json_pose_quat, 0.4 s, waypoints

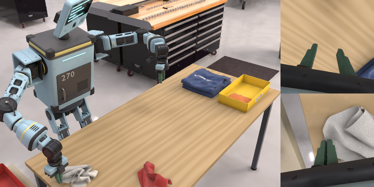R 497 -442 25, -1 0 -100, -12 99 0, 3. L 473 405 251, 4 -1 -100, -36 93 -3, 46. Base. Camera 1522 -909 1138, -59 62 -51, 73 68 -2
{"right": {"position": [0.497, -0.442, 0.025], "rotation": [0.006, 0.060, -0.998, 0.000], "gripper": 0.003}, "left": {"position": [0.473, 0.405, 0.251], "rotation": [0.019, -0.183, 0.983, -0.010], "gripper": 0.046}, "base": [0.000, 0.000, 0.000]}

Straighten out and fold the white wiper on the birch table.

{"right": {"position": [0.497, -0.428, 0.074], "rotation": [0.004, 0.021, -1.000, 0.000], "gripper": 0.005}, "left": {"position": [0.464, 0.387, 0.255], "rotation": [0.062, -0.101, 0.992, -0.039], "gripper": 0.107}}
